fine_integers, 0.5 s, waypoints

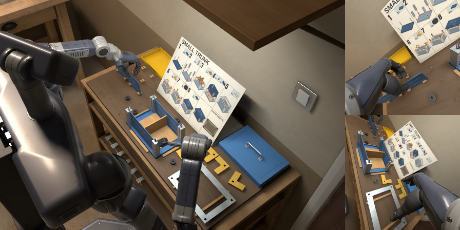R 422 -147 217, 0 0 -100, 77 64 0, 96, tips 15 -12 123, 21 106 124, 4 106 125, -13 107 122, -28 104 102. L 517 432 134, 5 0 -100, -100 0 -5, 18, tips 15 -31 125, 24 -63 125, 7 -63 125, -10 -40 66, -21 -39 59. Base. Camera -33 -646 1222, 38 53 -76, 81 -59 0
42198,-14747,21684,-13272,-28474,16,9600,1497,-1203,12307,2110,10566,12424,396,10634,12532,-1253,10671,12162,-2815,10438,10222,51695,43240,13399,-21940,22048,-545,1780,1478,-3058,12471,2382,-6338,12533,652,-6337,12505,-998,-4045,6612,-2127,-3903,5924,0,0,0

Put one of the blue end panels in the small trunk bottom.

42203,-14736,21684,-13269,-28468,10,9600,1492,-1200,12307,2112,10562,12425,393,10631,12533,-1256,10666,12164,-2816,10434,10224,51816,43291,10176,-21925,22048,-541,1779,1492,-3052,12469,2381,-6344,12532,651,-6344,12503,-1000,-4045,6624,-2095,-3907,5929,3,-1,0
